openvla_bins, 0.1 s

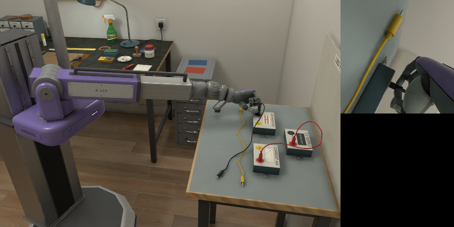R 391 -7 1397, 62 63 -47, 77 -37 52, 0, tips 15 38 104, 19 57 103, 7 32 70, -8 29 64, -17 31 57. Base. Camera 800, -3 -85 -53

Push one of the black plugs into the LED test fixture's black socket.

129 127 128 128 128 128 0 128 128 128 128 128 128 128 128 128 128 128 128 128 128 128 128 128 128
